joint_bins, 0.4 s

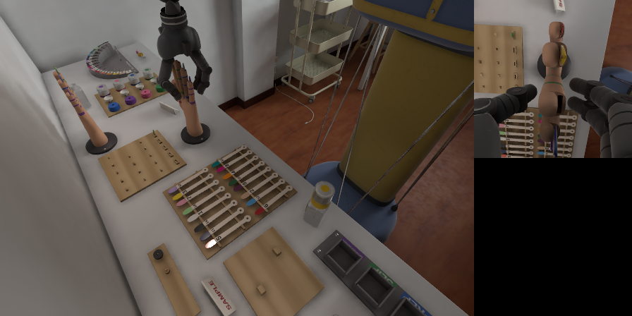R joints 102 47 -119 117 -69 -4 -27, 662 -282 968, 2 -3 -100, -100 -9 -2, 46, tips 0 -35 176, 15 33 178, -15 33 178. Torso joints 816. Base. Camera 853 332 1365, -32 -58 -75, -85 53 -5

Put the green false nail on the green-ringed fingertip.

128 128 128 128 128 128 128 77 128 128 128 128 128 128 128 128 128 128 128 128 128
